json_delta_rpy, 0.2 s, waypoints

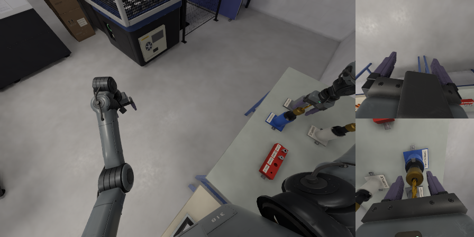R 195 -838 194, 0 0 -100, 92 38 0, 60. L 636 86 221, 0 0 -100, 0 -100 0, 94. Camera 215 -28 803, 38 -19 -90, -45 -89 0

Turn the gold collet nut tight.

{"right": {"position": {"x": 0.1, "y": 0.6, "z": 0.4}, "rotation": {"roll": 0.1, "pitch": -0.2, "yaw": 0.0}}, "left": {"position": {"x": 0.0, "y": 0.1, "z": 0.2}}}
